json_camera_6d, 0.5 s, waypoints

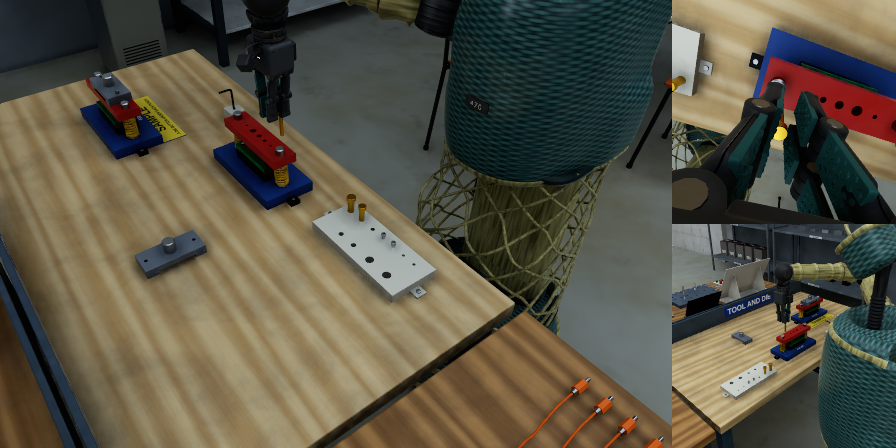R -123 -231 1156, 0 75 66, -63 -52 58, 12. Base. Camera 1632, 1 -74 -67
{"arm": {"position": [-0.123, -0.231, 1.156], "rotation": [-0.778, 0.413, -0.475, -0.629, -0.516, 0.582], "gripper": 0.012}, "base": [0.000, 0.000, 0.000]}

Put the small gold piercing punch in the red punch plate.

{"arm": {"position": [-0.165, -0.241, 1.193], "rotation": [-0.771, 0.417, -0.481, -0.637, -0.520, 0.569], "gripper": 0.000}, "base": [0.000, 0.000, 0.001]}
